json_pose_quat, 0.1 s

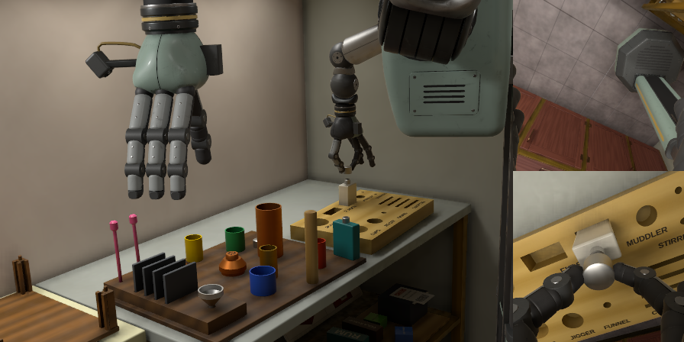R 289 -715 151, -1 -3 -100, -65 -76 3, 20, tips 0 -20 144, 23 78 145, 0 18 146, -23 78 145. L 334 448 433, 0 0 -100, 0 -100 0, 126, tips 0 76 145, 23 -74 147, 0 -74 147, -23 -74 147. Base. Camera 70 1122 599, 25 -94 -24, -97 -24 -5
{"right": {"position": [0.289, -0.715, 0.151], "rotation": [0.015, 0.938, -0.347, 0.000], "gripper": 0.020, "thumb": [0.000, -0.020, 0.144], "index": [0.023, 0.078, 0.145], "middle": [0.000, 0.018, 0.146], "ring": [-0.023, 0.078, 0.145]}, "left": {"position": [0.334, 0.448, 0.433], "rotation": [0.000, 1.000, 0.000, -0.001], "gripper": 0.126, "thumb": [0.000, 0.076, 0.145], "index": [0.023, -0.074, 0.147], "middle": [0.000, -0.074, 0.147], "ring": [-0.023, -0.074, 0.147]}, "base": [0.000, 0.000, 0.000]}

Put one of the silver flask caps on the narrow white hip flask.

{"right": {"position": [0.288, -0.715, 0.145], "gripper": 0.006, "thumb": [0.000, -0.007, 0.139], "index": [0.023, 0.077, 0.145], "middle": [0.000, -0.001, 0.138], "ring": [-0.023, 0.077, 0.145]}, "left": {"rotation": [0.001, 1.000, 0.000, -0.001]}}
